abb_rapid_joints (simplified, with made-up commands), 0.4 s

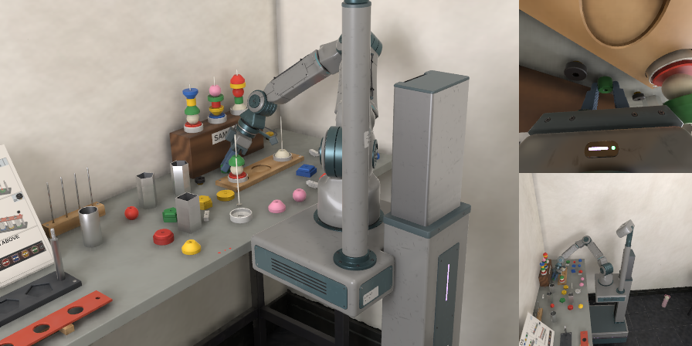R joints -119 -61 -123 102 -33 29 131, 619 -104 21, 35 42 -84, -75 66 1, 26. Torso joints 500. Base. Camera -842 1127 789, 67 -63 -39, -70 -71 -5
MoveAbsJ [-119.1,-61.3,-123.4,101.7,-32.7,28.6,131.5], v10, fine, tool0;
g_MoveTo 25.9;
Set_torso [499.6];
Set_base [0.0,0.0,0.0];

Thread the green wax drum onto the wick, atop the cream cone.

MoveAbsJ [-115.3,-60.0,-118.5,100.6,-30.8,35.5,127.1], v100, fine, tool0;
g_MoveTo 0.0;
